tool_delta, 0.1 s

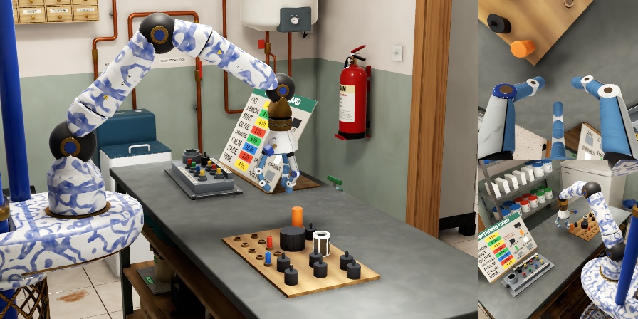R 97 516 1715, 0 100 1, -63 -1 78, 48, tips 0 -32 147, 28 16 146, -28 16 146. Base. Camera 620, 0 25 97, 100 2 0

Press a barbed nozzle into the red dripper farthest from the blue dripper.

R514435507501500503501t500501500i500500500m500500500 B500500500
